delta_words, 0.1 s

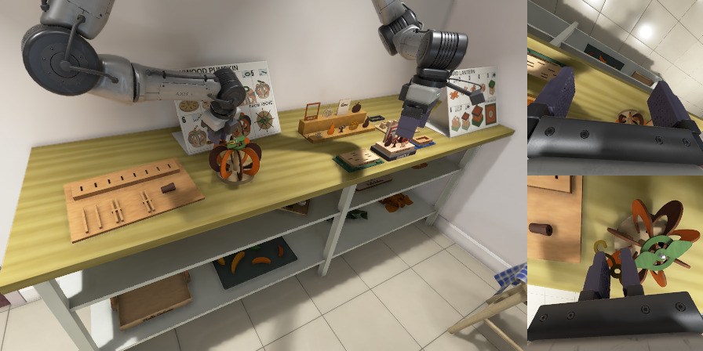R -107 392 721, -21 93 31, 62 -12 77, 17. L 386 275 622, 0 100 -6, -65 -4 -76, 94. Base. Camera 555, 4 59 81, 100 -7 0

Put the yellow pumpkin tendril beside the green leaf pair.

R right 31 up 12 away 37 tipaway 2 cw 8 tipleft 8 close 5 L right 1 B500500500
